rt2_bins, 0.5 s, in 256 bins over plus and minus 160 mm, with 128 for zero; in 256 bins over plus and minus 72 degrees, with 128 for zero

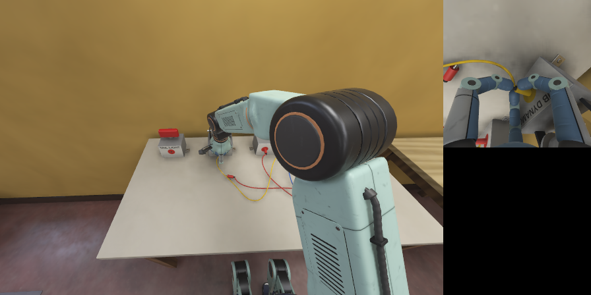R 532 193 38, 21 0 -98, 98 2 21, 10, tips 0 -15 131, 11 3 132, -12 1 132. Base. Head -2 46. Camera 65 207 582, 69 -3 -72, -4 -100 0

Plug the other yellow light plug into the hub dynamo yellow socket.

0 123 128 129 128 128 128 255 128 126 130 131 129 131 125 130 132 128 128 128 128 128
